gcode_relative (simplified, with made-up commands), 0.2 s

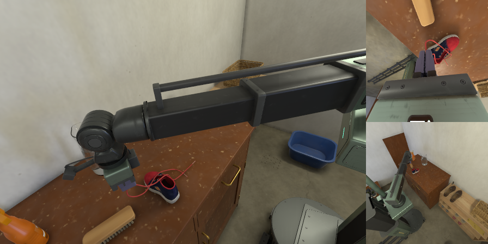R 558 590 335, -1 0 -100, 91 -41 -1, 1. Camera 247 675 724, 55 -58 -61, -77 -62 -10

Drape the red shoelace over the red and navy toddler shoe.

G91 G1 X0.0 Y0.0 Z-20.0 A0.0 B0.0 C0.0 S0.0
